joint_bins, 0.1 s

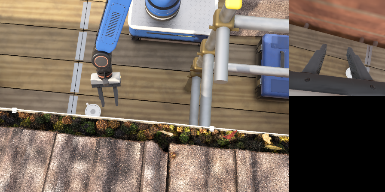R joints 25 17 122 64 22 91, 946 -277 572, 58 11 -81, 14 -99 -4, 54. Camera 1242 -81 2141, -22 -2 -98, -10 100 0

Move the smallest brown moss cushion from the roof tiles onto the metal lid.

125 122 126 116 132 142 93
